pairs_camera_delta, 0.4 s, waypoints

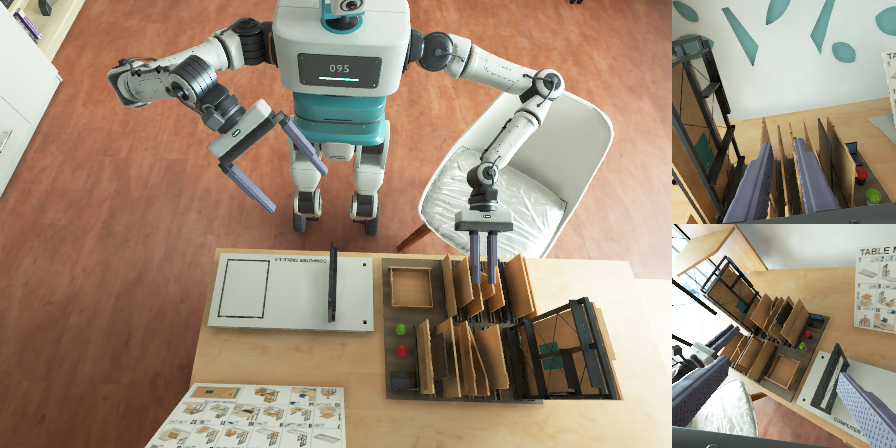R -83 -72 710, 61 67 42, -79 51 34, 128. L 364 135 872, -4 99 -13, -100 -4 1, 26. Base. Camera 1108, 2 -44 -90

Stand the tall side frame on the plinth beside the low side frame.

R: position x=+0 y=+0 z=+0 | L: position x=+149 y=+33 z=-22 rotation rx=-4.0 ry=+0.1 rz=-0.5 | base forward=+0 left=+0 turn_left=+0.0
